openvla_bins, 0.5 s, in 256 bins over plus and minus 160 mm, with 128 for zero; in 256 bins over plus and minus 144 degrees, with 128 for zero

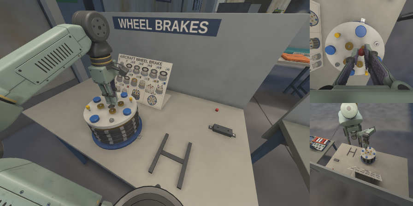R -171 -17 456, 0 77 64, -22 63 -75, 16. Base. Head -8 40. Camera 510, 0 -77 -64

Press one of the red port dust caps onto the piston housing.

122 138 119 128 128 128 26 128 128 128 128 128
